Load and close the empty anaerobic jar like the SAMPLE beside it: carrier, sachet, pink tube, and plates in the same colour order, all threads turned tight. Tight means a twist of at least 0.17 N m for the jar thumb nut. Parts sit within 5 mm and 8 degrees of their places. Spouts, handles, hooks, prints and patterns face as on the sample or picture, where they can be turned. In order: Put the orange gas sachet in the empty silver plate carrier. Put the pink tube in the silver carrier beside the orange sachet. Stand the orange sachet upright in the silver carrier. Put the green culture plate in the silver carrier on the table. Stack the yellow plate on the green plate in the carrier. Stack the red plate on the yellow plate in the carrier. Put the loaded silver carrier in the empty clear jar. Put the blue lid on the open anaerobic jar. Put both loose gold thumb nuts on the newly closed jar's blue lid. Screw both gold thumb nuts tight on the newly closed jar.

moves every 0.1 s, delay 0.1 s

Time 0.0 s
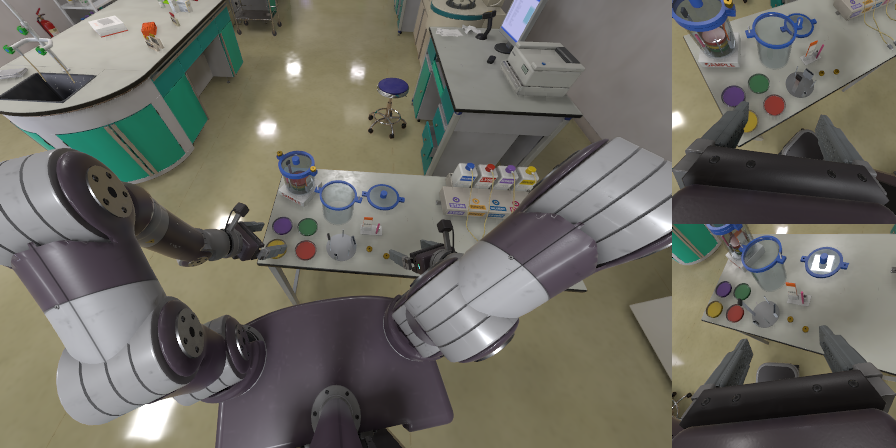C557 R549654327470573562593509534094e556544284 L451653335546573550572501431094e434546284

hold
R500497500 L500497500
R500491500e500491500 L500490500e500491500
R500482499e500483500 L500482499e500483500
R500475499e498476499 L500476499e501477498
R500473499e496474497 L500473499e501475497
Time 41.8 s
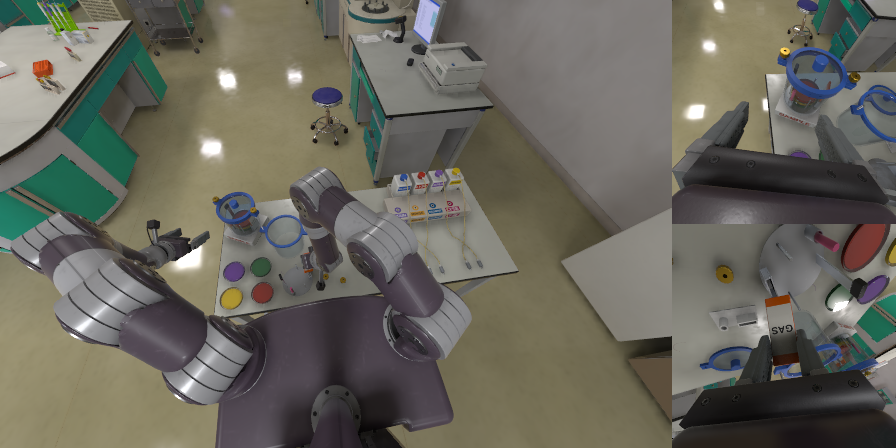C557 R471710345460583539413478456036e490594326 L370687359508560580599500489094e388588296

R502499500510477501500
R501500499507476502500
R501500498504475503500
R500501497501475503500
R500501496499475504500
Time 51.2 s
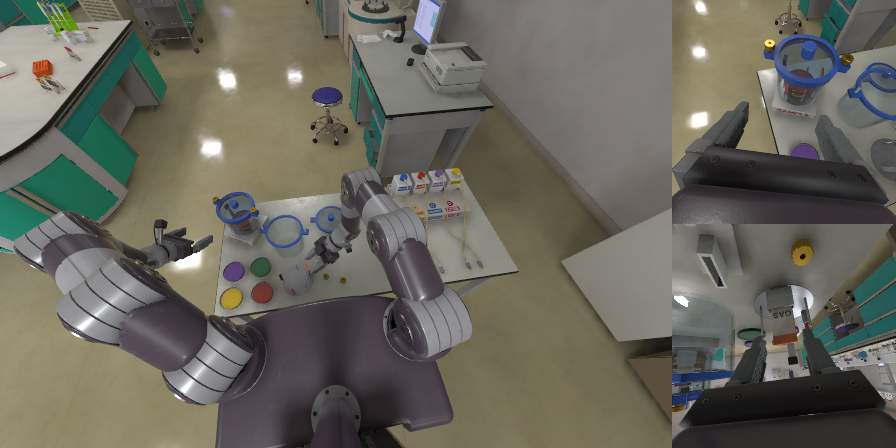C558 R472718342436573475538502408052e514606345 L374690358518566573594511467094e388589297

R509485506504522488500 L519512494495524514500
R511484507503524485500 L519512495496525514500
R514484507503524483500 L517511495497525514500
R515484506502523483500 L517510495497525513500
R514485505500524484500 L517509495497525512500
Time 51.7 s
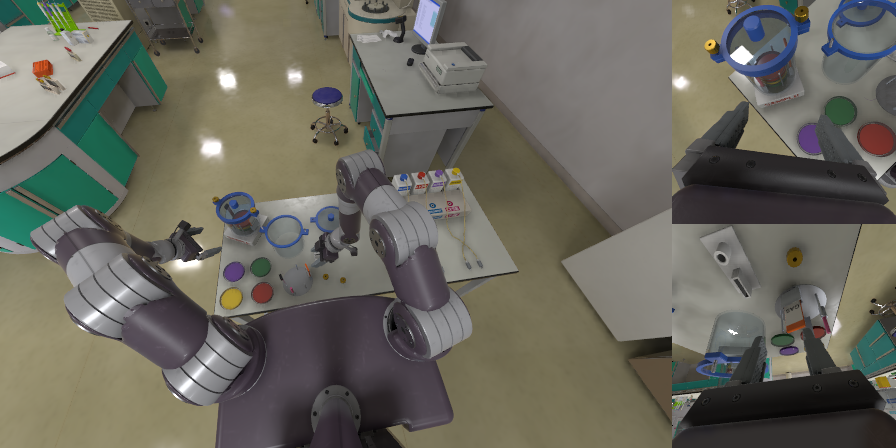C558 R478709346451587504499503400052e508588337 L383696355529576558565529430094e391590302

R514486505498525485500 L517509495498526512500
R514486504497526485500 L516510495499526511500
R513486504496526486500 L515510496499526511500
R513487503494526487500 L515509496499526511500
R513487502493526488500 L515509495500526510500
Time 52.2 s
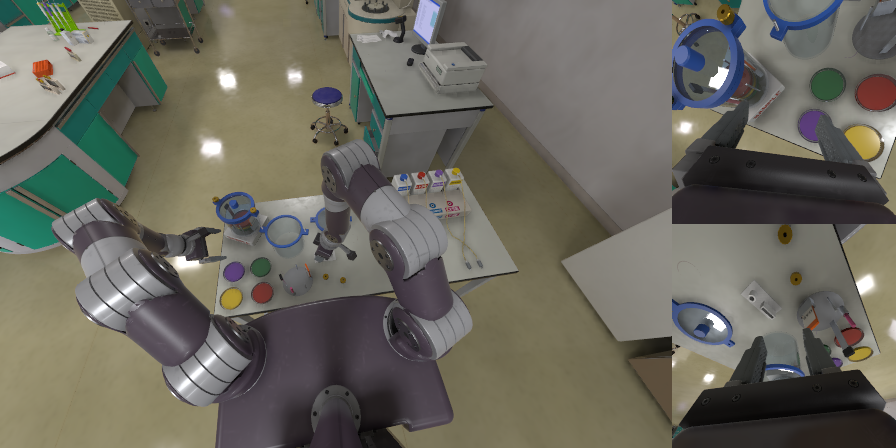C557 R485702348483598514452504412052e503577328 L392702353536585538514536408094e394592307

R513487502492526488500 L515509495500527510500
R512488503491526489500 L515509495500527510500
R511490502490526491500 L514508496500527509500
R511490500490527493500 L514508496501526508500
R511490500490527494500 L513508496502526508500
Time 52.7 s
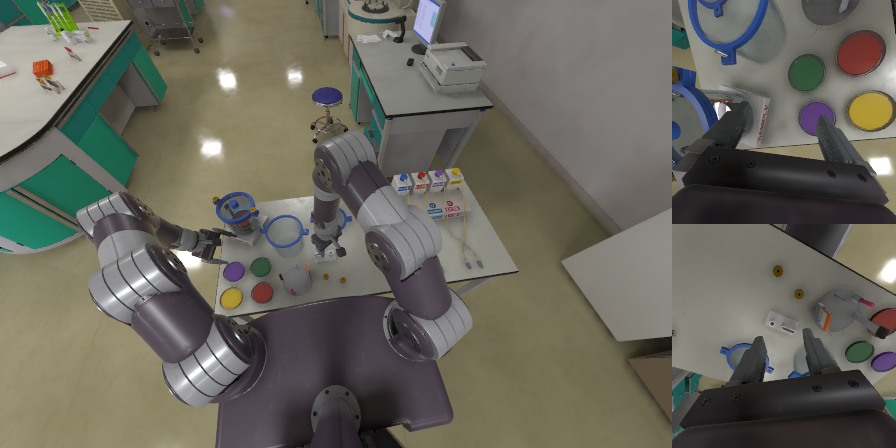C558 R491696349503600501420503440052e502573328 L398707351536590523467535412094e399594312

R511491499489527495500 L513508495502527508500
R510492500489527496500 L513508495501528508500
R509493500489527497500 L513509496502527508500
R509493500488526498500 L511509497502527507500
R508494499488527500500 L511509497502527507500
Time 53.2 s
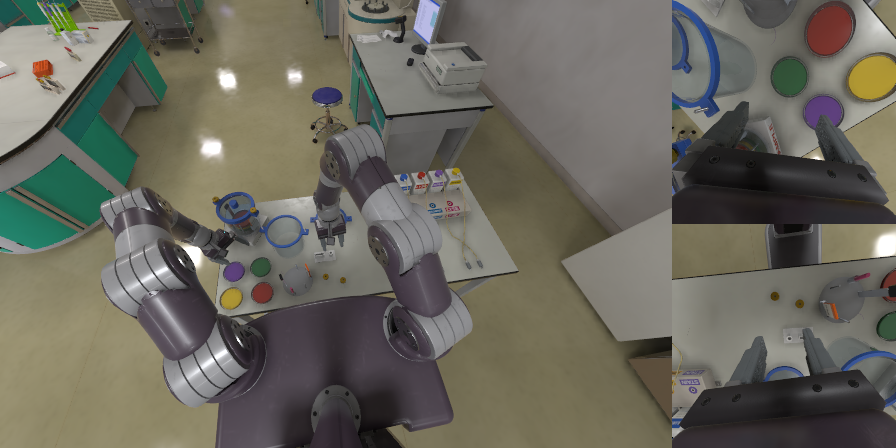C558 R496692349505597476401502489052e508574333 L404713349530595508422530445094e405596317

R508494499489527501500 L510510497502527507500
R507495500490527502500 L510510497503527506500
R506495500490527503500 L509510497503528506500
R506496500490527504500 L509511497503528506500
R506496501490527505500 L508512497502527506500
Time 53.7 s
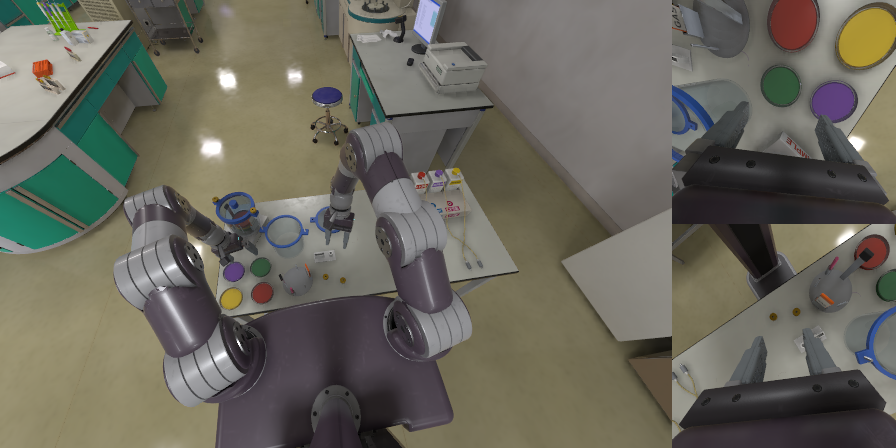C558 R499689349484590460407501538052e518577339 L409719348521598500403521492094e411600321

R506496502490527506500 L508512497502527506500
R505496502491527507500 L507512498503528505500
R505497503492527508500 L507512498503528505500
R505497503492527509500 L507512498503527505500
R505497504493527509500 L507513498503527505500
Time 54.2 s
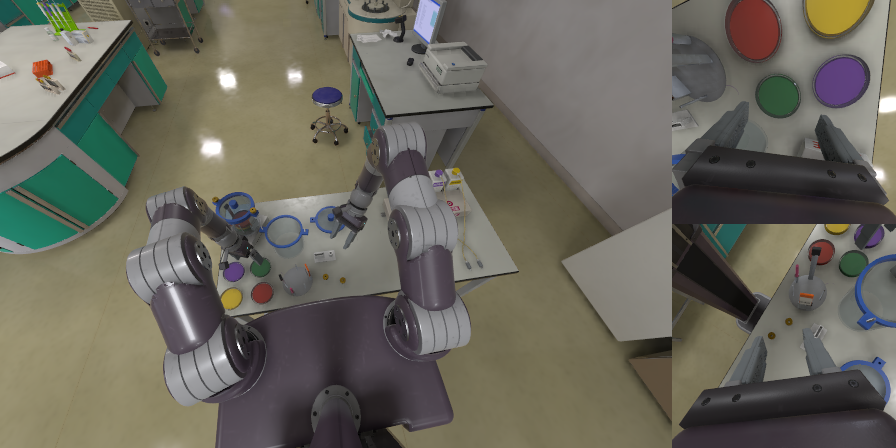C558 R501688351456581461433500574052e532579343 L412725347512599496408513537094e416604323

R505497505494526510500 L507513499503528504500
R505497505495523510500 L506513499503528504500
R505498504496519509500 L505513499503527504500
R504499503497515507500 L505512499503524504500
R503499501499510505500 L504510499502520503500
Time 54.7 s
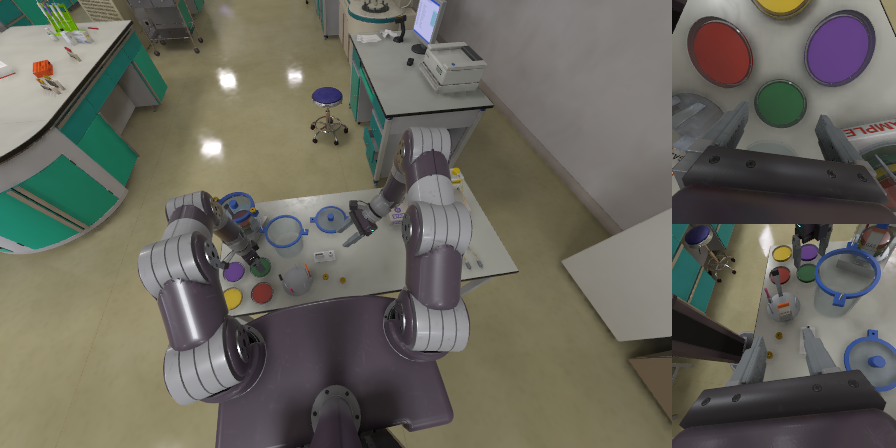C558 R503687354430568477468500595052e543583344 L414733347503600498437504577094e421610325

R501499500500505503500 L503507499502515502500
R500499499500502501500 L501505499502510502500
L501502499501506501500
Re501500507
hold
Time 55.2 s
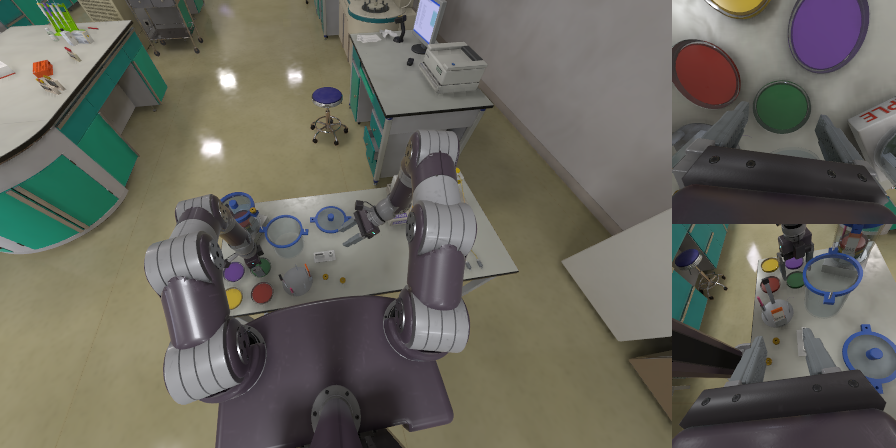C558 R503687354426565482476500597052e545583344 L416736347500600500454500589094e422612325

hold
hold
L500500499
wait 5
R499500499 L499499499
hold
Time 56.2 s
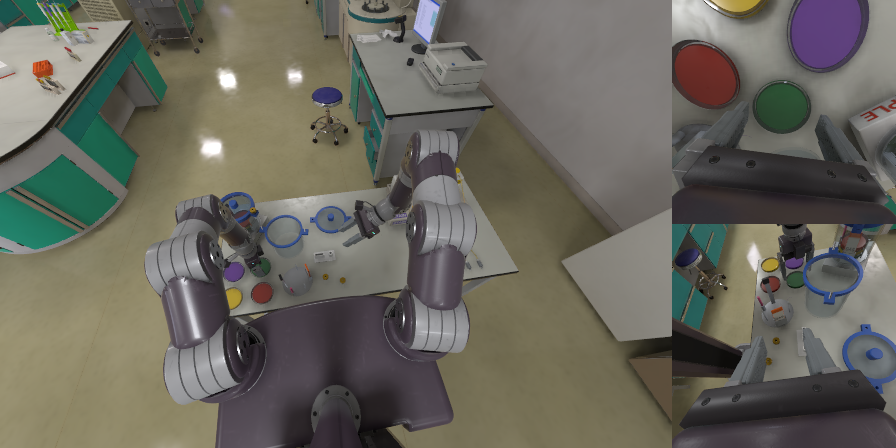C558 R503687354426565481475500597052e545583344 L415736347500600500454500589094e422612325

hold
R500499498
hold
L500500498
L500503497
L500508496500499500500
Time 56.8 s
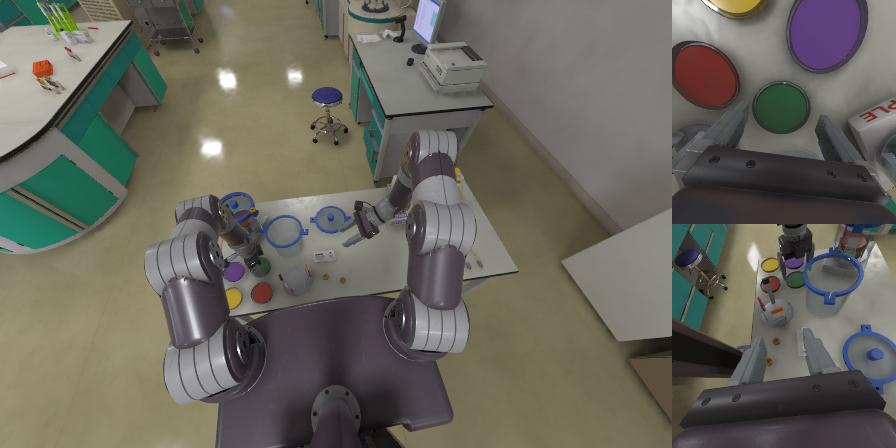C558 R503687354426565481475500597052e544583344 L415737347500600500454500589094e422613325

L500512497
L499515497
L499514498
L500510499
L501505499
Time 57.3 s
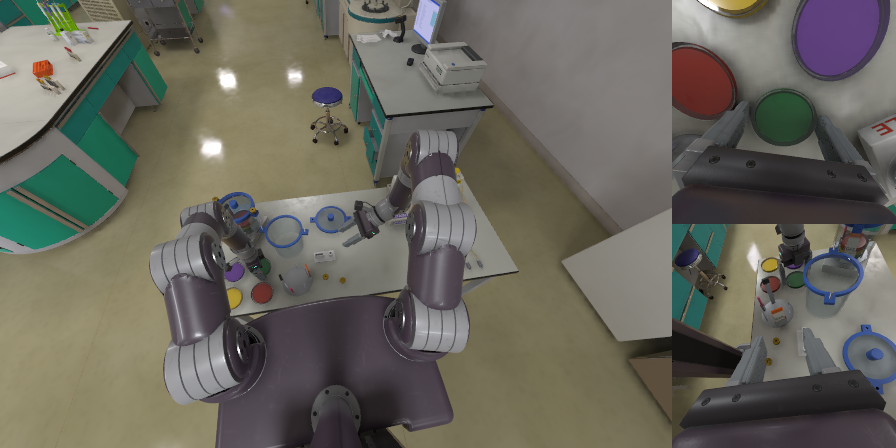C558 R503687354426565481475500597052e545583344 L415743346500600500453500588094e422620325

L500502499
hold
hold
L501499499500500500493
hold
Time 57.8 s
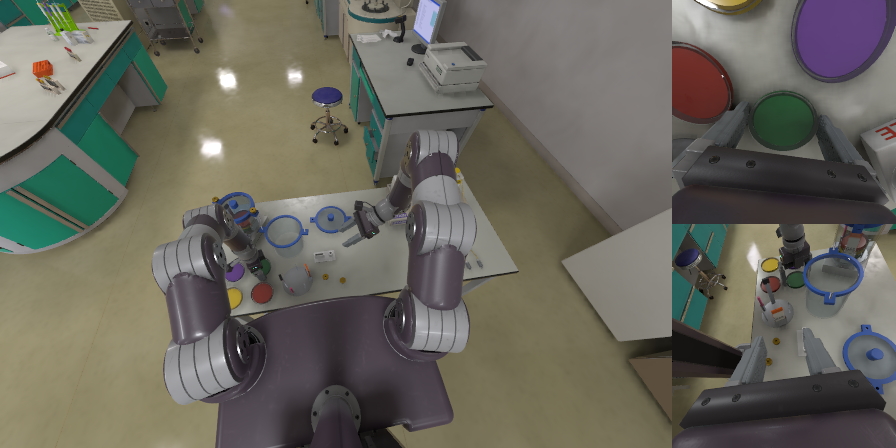C558 R503687354426565481475500597052e544583344 L415744346500600500453500588093e422620325

hold
L500499499
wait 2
L500493499
L500485499
L500472499
L500462499
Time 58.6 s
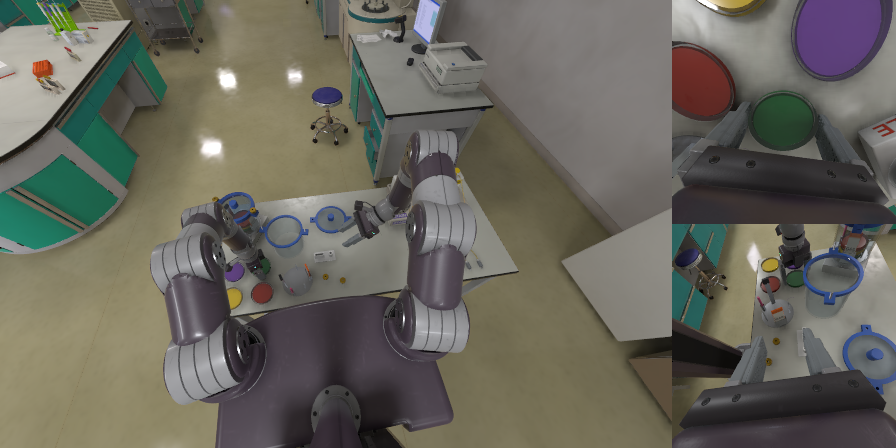C558 R503687354426565481475500597052e545583344 L415741346500600500453500588089e422614325

L501452499
L501445499
L500442499
L501442499
L505442498
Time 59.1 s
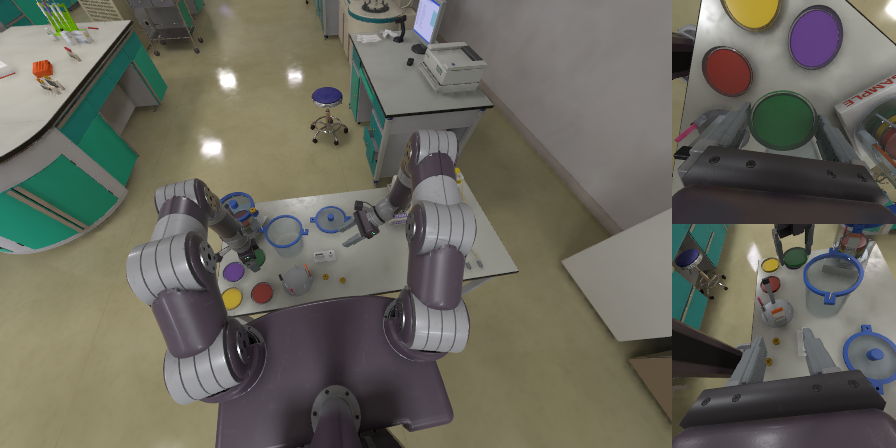C558 R503687354426565481475500597052e544583344 L415711346500600500453500588089e423589321

L510444496
L521450492
L533459489
L544471485
L551484483
